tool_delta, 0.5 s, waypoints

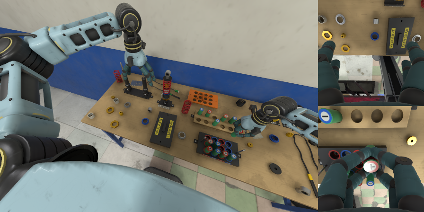R 413 523 210, 1 100 1, 94 -1 -33, 0, tips 19 -5 130, 19 6 131, -19 5 131, -19 -6 132. L -93 330 397, 0 100 0, 95 0 -32, 112, tips 19 66 131, 19 -66 131, -19 -66 131, -19 66 131. Base. Camera 1446, 0 81 58, 100 0 0

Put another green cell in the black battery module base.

R424459528501499501500t500510495i500484492m500482490r500518490 L500500500500500500500 B500500500
